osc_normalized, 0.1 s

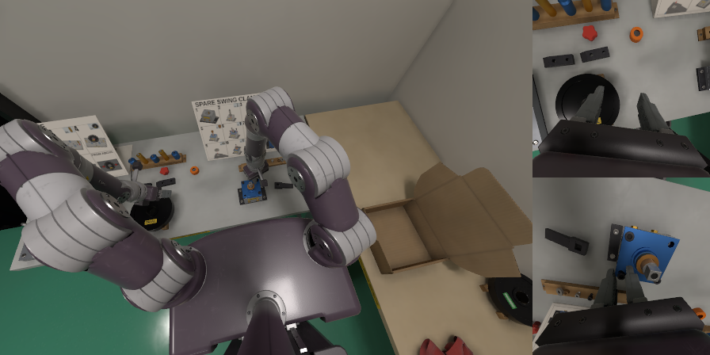R 413 -54 93, 1 1 -100, -35 93 0, 19. L 397 338 165, 36 -14 -92, -35 -94 0, 60. Base. Camera 5 -11 902, 45 -9 -89, -20 -98 0

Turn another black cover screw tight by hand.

[0.002, 0.002, 0.001, 0.000, -0.005, 0.117, 0.59, 0.000, 0.000, 0.000, 0.000, 0.000, 0.000, -0.28, 0.000, 0.000, 0.000]
